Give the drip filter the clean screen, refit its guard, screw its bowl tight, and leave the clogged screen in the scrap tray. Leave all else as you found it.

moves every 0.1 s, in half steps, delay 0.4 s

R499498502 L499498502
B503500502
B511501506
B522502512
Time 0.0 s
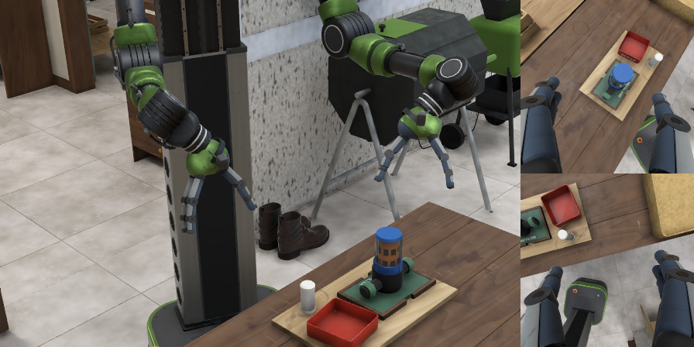C527 R473699602518595474418500443126t500425646i512574647m488574647e425649690 L575698635485581444403500526126t500575645i512426647m488426647e547647730

R502502496 B532502517
B540503521
B546504523
B547504524
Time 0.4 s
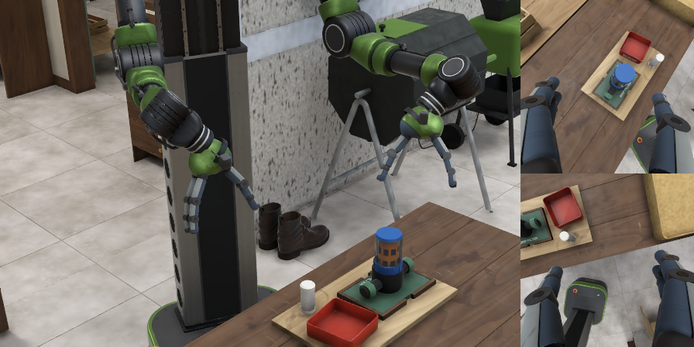C527 R476698600518595474418500442126t500425646i512574647m488574647e426649688 L577698634486581443403501524126t500575645i512426647m488426647e549647729

B545503524
B540503522
B533503518
B524502513
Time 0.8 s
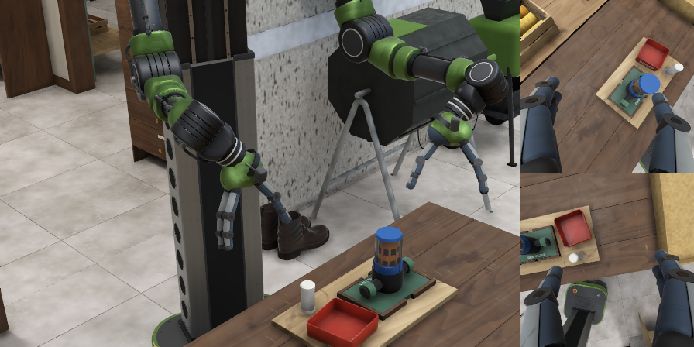C527 R494699584520595476422500437126t500425646i512574647m488574647e438649671 L593699625489581443402500518126t500575645i512426647m488426647e557646719

B513501507
hold
hold
hold
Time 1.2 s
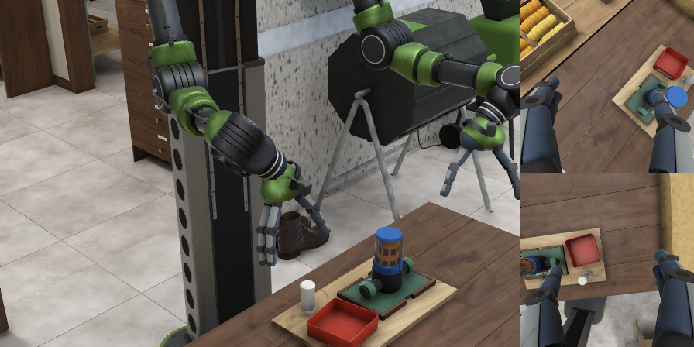C527 R512699572521595477426500433126t500425646i512574647m488574647e451649655 L609699618493581443401500513126t500575645i512426647m488426647e567647711

hold
hold
hold
R500500500 L490504500504498498500t500491500i500509500m500509500
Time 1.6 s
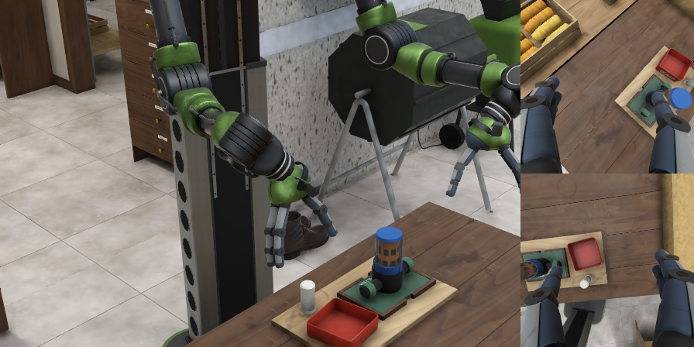C527 R513698571521595477426500432126t500425646i512574647m488574647e454650652 L610698618493581442401500512126t500575645i512426647m488426647e569647709

L473504504508496496500t500488500i500512500m500512500
L446510504517494492500t500489500i500511500m500511500
L423516503524492490500t500489500i500511500m500511500
L401526500533488487500t500489500i500511500m500511500
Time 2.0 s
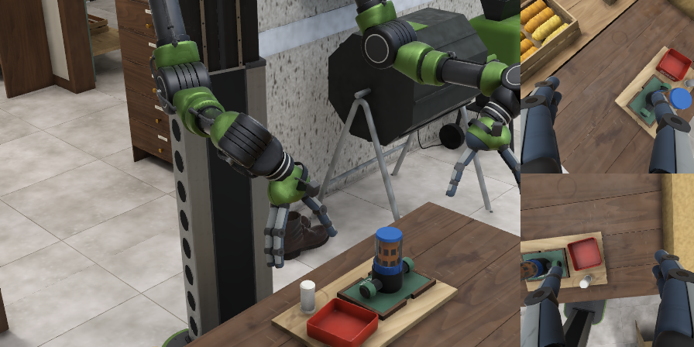C527 R514699571521595477426500432126t500425646i512574647m488574647e454649651 L610698618493581442401500512126t500575646i512426647m488426647e569647709

L389532499537486484500t500489500i500511500m500511500
L383534497540484484500t500489500i500511500m500511500
L380536498541484482500t500498500i500502500m500502500
L380534498541484482500t500486499i500511500m500511500
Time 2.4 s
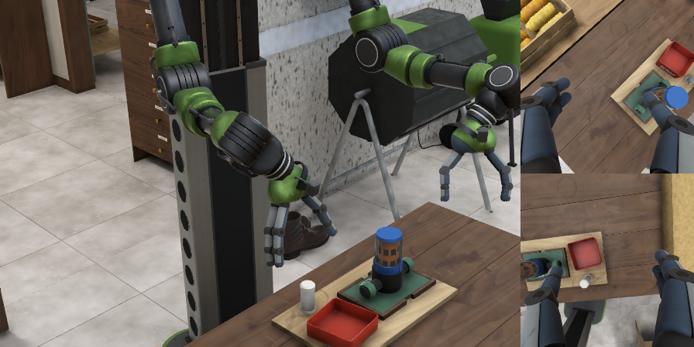C527 R513698571521595477426500432126t500425646i512574647m488574647e454649652 L602701618499587451400503508100t500559646i512442647m488442647e564649710

L381536501541486482500t500496500i500504500m500504500
L388532501537486484500t500487499i500511499m500511499
L398530500533488487500t500503500i500499500m500499500
L422522500525490488500
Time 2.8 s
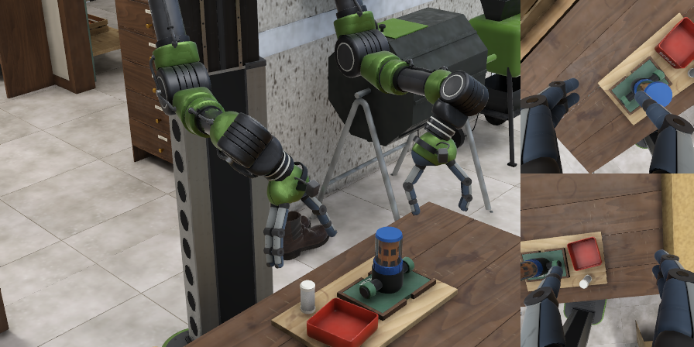C527 R513699571521595477426500432126t500425646i512574647m488574647e454649652 L583707618511595472401512501080t500549646i512452647m488452647e554652710

L447516500517494492500i500496500m500496500
L470508501509496497500t500502500
hold
R501498503
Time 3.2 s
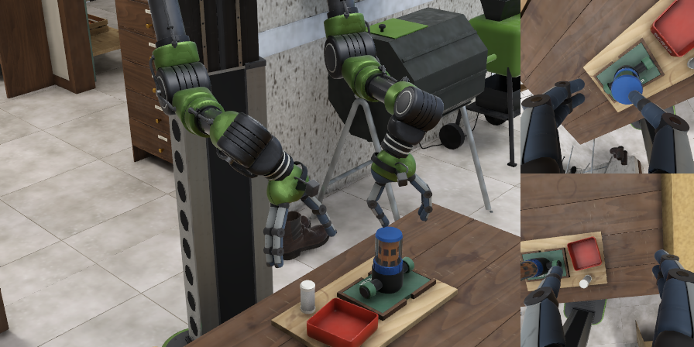C527 R513699571521595477426500432126t500425646i512574647m488574647e454649652 L565713618521598494402521497065t500541646i512459647m488459647e546652706

L498498503500500500500
hold
hold
hold
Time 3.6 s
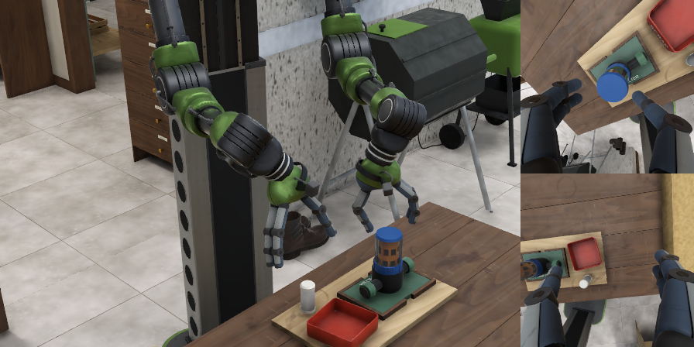C527 R513699571521595477426500432126t500425646i512574647m488574647e454649652 L560714618524597501403524496072t500545646i512456647m488456647e544651703

hold
hold
R498496506 L499498504
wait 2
L499498504
hold
